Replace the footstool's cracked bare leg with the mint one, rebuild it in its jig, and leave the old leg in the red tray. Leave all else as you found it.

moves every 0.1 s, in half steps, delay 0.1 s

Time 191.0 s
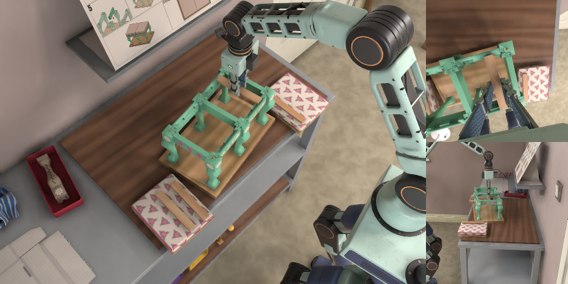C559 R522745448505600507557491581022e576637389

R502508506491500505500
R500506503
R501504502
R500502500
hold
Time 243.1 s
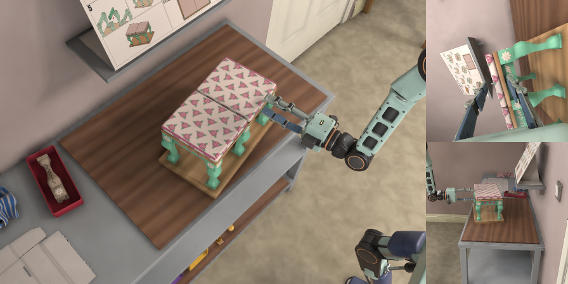C559 R544744429418501557501600499053e621658395

R500440510481500474460
R493442523478500469460
R480460545475500466460
R467482561472500463466
R460498571471500459500
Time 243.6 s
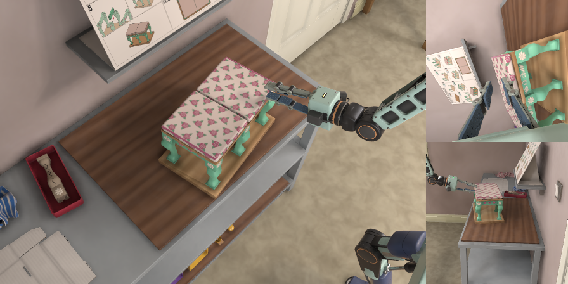C559 R544731433422531554525595482021e632632373

R461502573470500457500
R470512561476500468500
R481524546486500480500
R489532524
R495534507
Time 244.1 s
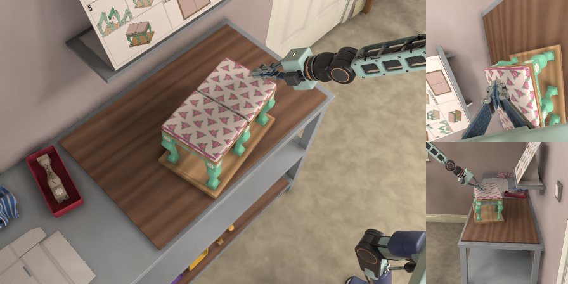C559 R535732451437564544552577463000e634634377

R500532500
R500528500
R500526500
R502534499
R502534499
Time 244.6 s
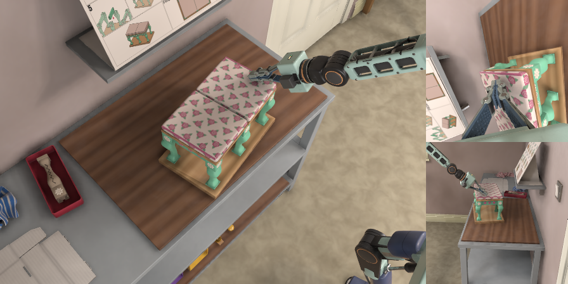C559 R534737452436563545552578464000e630637379

hold
R502534499
hold
R502532499
R502520499
R502504499
